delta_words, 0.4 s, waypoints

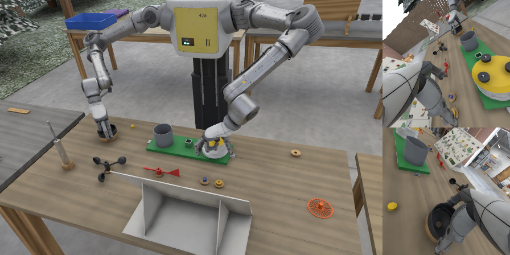R -479 799 1107, 0 100 0, 39 0 -92, 104, tips 9 -9 133, 25 110 136, 7 112 136, -11 44 71. L 41 714 809, 0 100 0, 100 0 -5, 104, tips 9 10 133, 26 -112 135, 7 -112 135, -11 -43 71. Base. Camera 847, -4 59 81, 100 7 0

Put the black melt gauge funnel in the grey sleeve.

R right 0 close 6t500503500i500502500m500492500r500500500 L right 0t500500500i500501500m500500500r500500500 B500500500
